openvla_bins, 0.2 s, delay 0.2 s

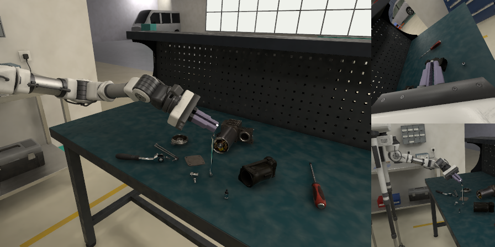R 79 6 692, 87 49 -4, -42 71 -57, 6. Camera 478, 1 -92 -40

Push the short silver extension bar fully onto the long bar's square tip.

128 127 129 128 128 128 1
